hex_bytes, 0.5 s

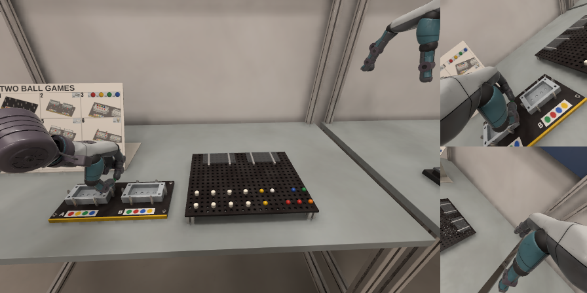R 455 106 564, 0 100 0, -39 0 92, 119, tips 21 -14 152, 30 130 154, 6 130 155. L -292 375 433, 2 99 11, -13 11 -99, 0, tips 24 -45 133, 27 -71 135, 9 -55 82. Base. Head -23 31. Camera 1243, 0 52 86, 100 0 0

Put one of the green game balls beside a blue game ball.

8008008008008008000008008008008008008008008008004EB83392C84E7F87D8FFF800800800800800800800800800800800800800800
